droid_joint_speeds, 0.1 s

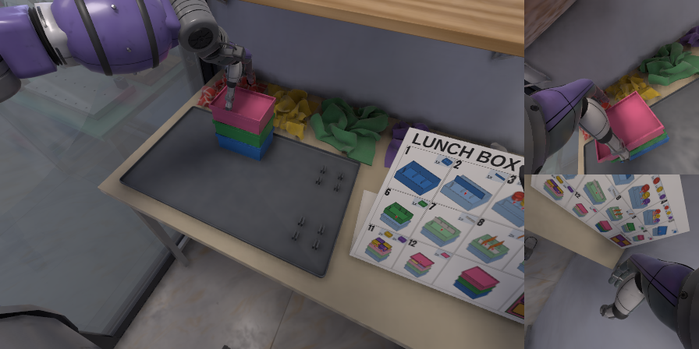R joints -13 147 23 132 114 -78 71, 261 -273 281, -79 -26 -55, 60 -48 -64, 46, tips 15 16 124, 21 78 125, 4 78 125, -12 79 122. L joints 101 59 -88 94 60 -54 43, 590 289 195, 1 -1 -100, -100 2 -1, 70, tips 15 12 123, 15 -102 125, 6 -44 73, -10 -40 65. Torso joints 468. Base. Head 24 54. Camera 135 30 567, 54 24 -81, 41 -91 0

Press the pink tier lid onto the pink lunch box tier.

[0.00, 0.00, 0.00, 0.00, 0.00, 0.00, 0.00, 0.52, 0.000, 0.000, 0.000, 0.000, 0.000, 0.000, 0.000, 0.000, 0.000, 0.000, 0.000, 0.000, 0.00, 0.35, 0.07, 0.58, -0.08, -0.17, 0.19, 0.27, 0.000, 0.000, 0.000, 0.000, 0.000, 0.000, 0.000, 0.000, 0.000, 0.000, 0.000, 0.000, 0.000, 0.000, 0.000, 0.00, 0.00, 0.00]
